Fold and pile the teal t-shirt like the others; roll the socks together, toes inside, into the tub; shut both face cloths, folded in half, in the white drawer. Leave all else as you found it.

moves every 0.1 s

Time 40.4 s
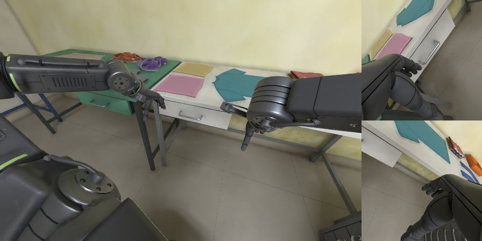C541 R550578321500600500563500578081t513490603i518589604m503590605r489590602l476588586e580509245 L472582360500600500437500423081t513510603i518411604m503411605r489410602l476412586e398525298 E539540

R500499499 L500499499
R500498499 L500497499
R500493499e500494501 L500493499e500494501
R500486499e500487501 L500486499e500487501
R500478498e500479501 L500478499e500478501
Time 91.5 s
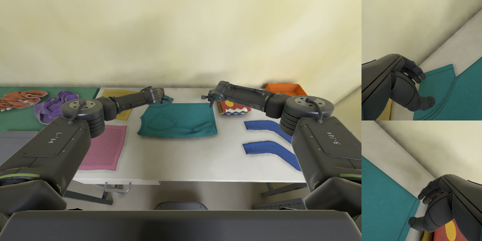C556 R541647385500600500503500600036t513515604i517564605m503563605r489563602l477565592e580574307 L470649396501598521497521402036t513485604i518437605m504437605r490436602l476434592e430580310 E500554

L500498498 B538499494
B529500496
B518500497
hold
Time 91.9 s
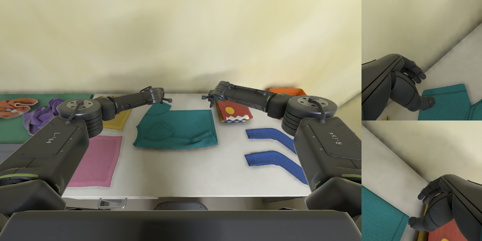C556 R541647383500600499503501600036t513515604i517564605m503563605r489563602l477565592e581574301 L470649394501598520497520402036t513485604i518437605m504437605r490436602l476434592e428579305 E500554

hold
hold
hold
hold
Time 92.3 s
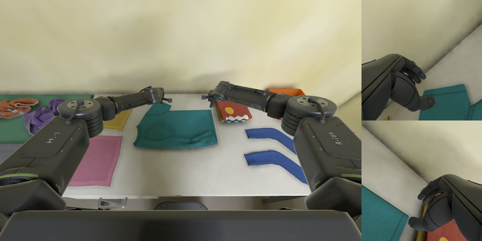C556 R541647385500600500503500600036t513515604i517564605m503563605r489563602l477565592e581574304 L470649395501598521497521402036t513485604i518437605m504437605r490436602l476434592e429579307 E500554

hold
hold
hold
hold
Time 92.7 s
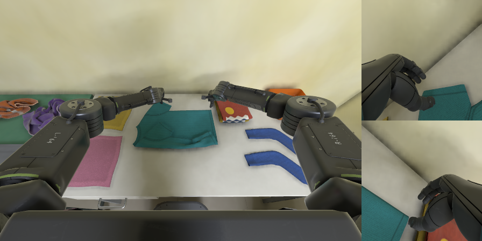C556 R541647384500600500503500600036t513515604i517564605m503563605r489563602l477565592e581574303 L470649395501598521497521402036t513485604i518437605m504437605r490436602l476434592e429579306 E500554

hold
Re499503501 L500499499e501502501
Re500505501 Le499504501
Re502507501 Le496506502
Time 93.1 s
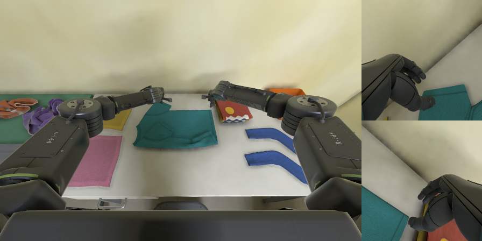C556 R541646384500600500503500600036t513515604i517564605m503563605r489563602l477565592e581573303 L470648395501598521497521402036t513485604i518437605m504437605r490436602l476434592e429579307 E500554

R500498499e503508501 L500498498e495507502
Re504510501 Le494509502
R500497499e505511501 Le493510502
Re505513501 Le493511502
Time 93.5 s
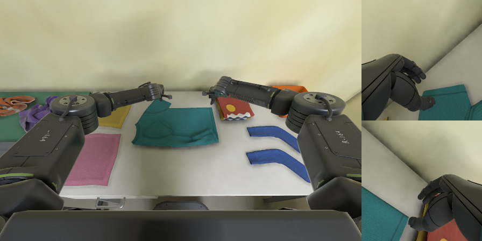C556 R541640385500600500503500600036t513515604i517564605m503563605r489563602l477565592e583570303 L470642395501598521497521402036t513485604i518437605m504437605r490436602l476434592e426575307 E500554

Re505513501 Le493512502
Re504514501 Le493512502
Re504514501 Le493513502
Re504515501 Le494513502
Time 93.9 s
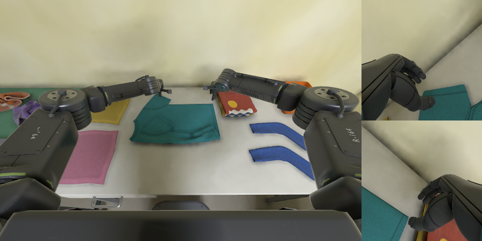C556 R541631385500600500503500600036t513515604i517564605m503563605r489563602l477565592e585566303 L470634395501598521497521402036t513485604i518437605m504437605r490436602l476434592e423570308 E500554

Re503515501 Le495513502
R499499499e502515500 Le496513501
Re502513500 Le497512501
Re501512501 L500500499e498511501
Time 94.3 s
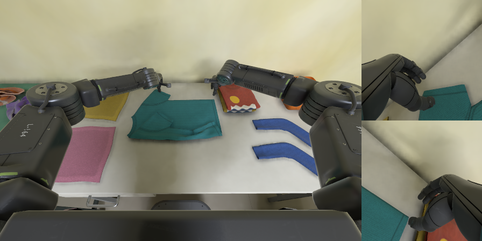C556 R541623385500600500503500600036t513515604i517564605m503563605r489563602l477565592e587562303 L470625395501598521497521402036t513485604i518437605m504437605r490436602l476434592e420566308 E500554

R500500498e501510501 Le499509501
Re500509501 Le499508501
R500500499
hold
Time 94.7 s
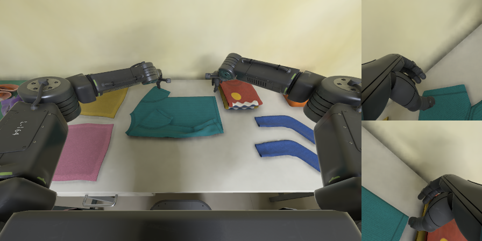C556 R541617384500600500503500600036t513515604i517564605m503563605r489563602l477565592e588559303 L470619395501598521497521402036t513485604i518437605m504437605r490436602l476434592e419562308 E500554

hold
hold
R499504497t500501500m500499500r500498500l500498500 L497503502498500500500t500498500i500502500m500502500r500502500l500502500
R498507496t500505500i500496500m500496500r500495500l500495500 L494506505495499500500t500495500i500505500m500505500r500505500l500506500
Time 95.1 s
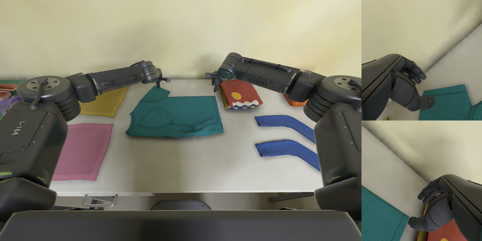C556 R541617384500600500503500600035t513516604i517564605m503563605r489563602l477564592e588559303 L470619395501598520497520402034t513484604i518437605m504437605r490437602l476435592e420562308 E500554

R497510495500499500500 L491508508493499500500i500505500m500505500
R497511495m500496500r500495500l500495500 L490508509493499500500t500496500i500505500m500505500r500505500l501505500
R497512494t500504500i500496500m500496500r500496500l500496500 L491508510493499500500i500501500m500501500
R497511494500499500500m500496500 L491508510493499500500t501492498i500505499m500503499
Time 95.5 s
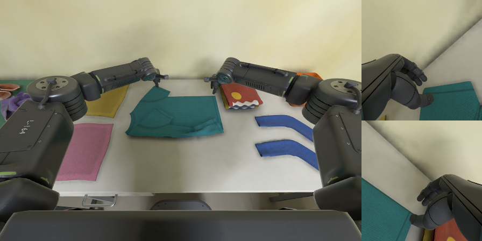C556 R540621383500600500502500600025t513521604i517559605m503558605r489557602l477558592e588561302 L467623398501599511498511401025t513480604i518442605m504442605r490443602l477441592e423563309 E500554

R497511494t500503500i500497500 L491508510493499500500t500499500i500501500m500501500l500501500
R497511494t500502500i500499500m500499500 L490508510493499501500t500495499i500504499m500502499
R497511494500499500500t501513497i500494499m500497499 L490508509493499501500t501488497i500507498m500504499
R497510495t500501500i500501500m500500501 L491507508494499500500t500499500i500501500m500501500
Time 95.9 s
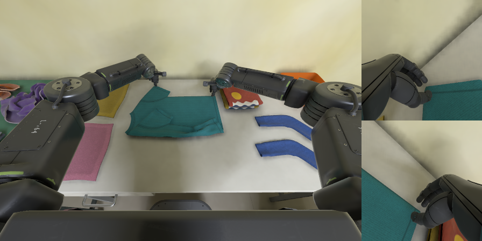C556 R539625382500600499501501600019t513525604i517556605m503556605r489556602l477558592e588563302 L464625402500600504499504400016t513474603i518447604m504445605r490443602l477442592e430565311 E500554

R498507496t500509497i500496499m500497499 L493505505496499500500t500495499i500503500m500502500
Rt499494502i500501501m500501501 Lt499508502i500495501m500498501
R499501498
Rt500494502 L499499498500500500500i500496501
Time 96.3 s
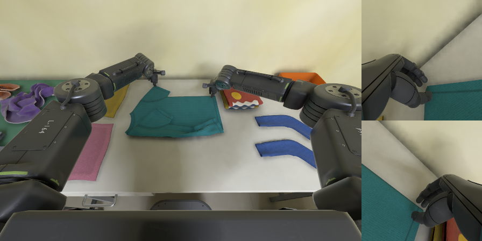C556 R539626381500600500500500600016t513526604i517555605m503555605r489556602l477557592e588564302 L462627403500600500500500400017t513475604i518445605m504445605r490443602l477442592e434566311 E500554

hold
Rt500499500 L500499498
hold
R500501499 L500501497
R500504499 L500504496
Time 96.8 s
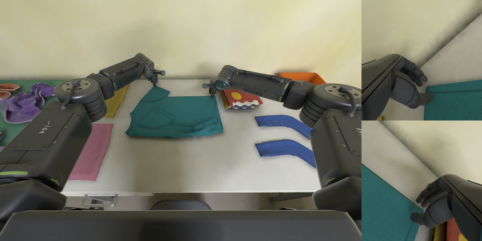C556 R539627381500600499501501600019t513523605i517555605m503555606r489556602l477557592e588564302 L463627403500600500500500400021t513477604i518444606m504444605r490443602l477442592e435566311 E500554

R500508498 L501508495
R500510498 L501510495
R500510498 L501511494
R500510499 L500510494
